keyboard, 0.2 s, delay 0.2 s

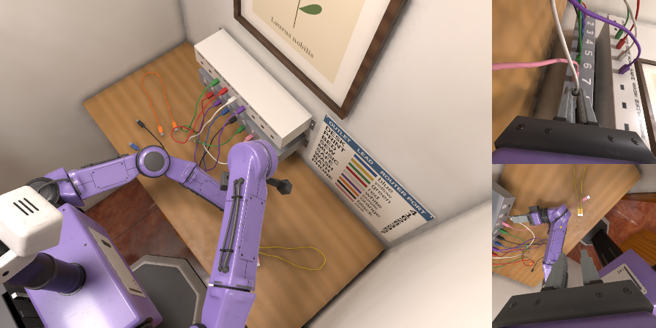R -17 817 275, -17 99 0, -1 0 -100, 27. L 36 1109 528, 10 0 99, 0 -100 0, 12. Base. Camera 1220, 1 91 40, 100 -1 0

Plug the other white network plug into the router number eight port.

L> d5 w4 x12
